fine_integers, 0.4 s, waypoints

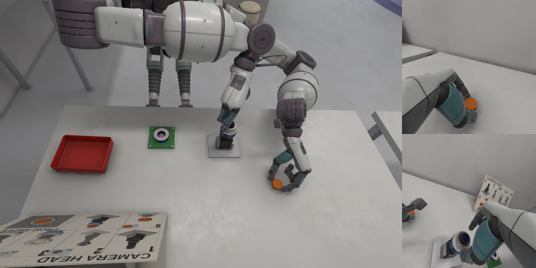R 642 227 166, 2 -2 -100, 85 -53 3, 34, tips 22 20 153, 22 96 155, 8 54 93. L 805 411 20, 38 -40 -84, -75 -67 -2, 20, tips 23 -30 153, 22 -85 155, 8 -56 79. Camera 1071 64 720, -56 10 -83, 6 100 8
64178,22676,16641,27225,15028,171,3446,2162,2026,15340,2160,9597,15468,836,5428,9288,80510,41093,2002,25693,-11572,7767,1987,2321,-3012,15312,2250,-8492,15472,848,-5586,7857

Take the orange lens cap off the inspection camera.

64511,23295,15217,27212,15037,241,3442,2167,2048,15340,2152,9613,15469,832,5435,9366,80502,41043,2083,25702,-11586,7794,3376,2160,-1846,15309,2139,-9382,15476,847,-5586,8557
